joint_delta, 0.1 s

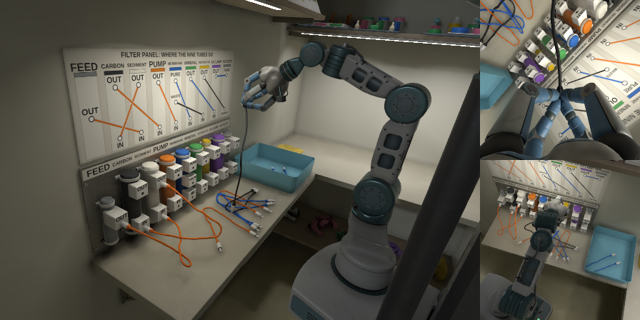R joints 67 -77 -9 87 -13 52 7, 570 -24 1277, 71 26 -65, 63 16 76, 5, tips 0 -15 154, 14 0 155, 0 9 152, -7 0 152. Torso joints 578. Base. Camera -102 664 1472, 64 -65 -40, -68 -72 8

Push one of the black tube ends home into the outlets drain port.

R506550503456469505284495t500530477i457500459m500462464r537500463 B500500500
